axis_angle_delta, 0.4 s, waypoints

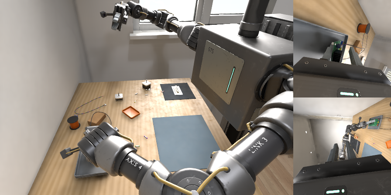R 465 -342 1196, 29 95 -11, 24 -18 -95, 24. L 632 7 840, 21 -68 -70, -7 -72 69, 46. Base. Camera 531 492 1367, -20 -79 -57, -97 25 0

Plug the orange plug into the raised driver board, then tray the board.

right position: 0.0 0.0 0.0
left position: 0.2 1.1 0.0
base: 0.0 0.0 0.0
